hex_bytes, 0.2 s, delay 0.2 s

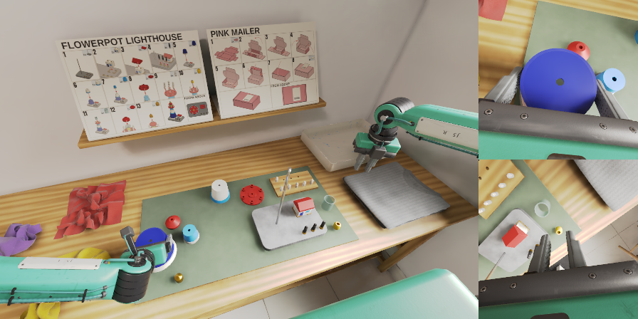R 417 511 494, 0 100 0, 96 0 -26, 23. L -280 664 304, -19 67 72, 97 0 25, 99. Base. Head -15 44. Camera 1552, 0 69 72, 100 0 0

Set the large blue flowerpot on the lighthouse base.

800800800800800800CAC9BB9926CA7AF7F084D31A800800800800800
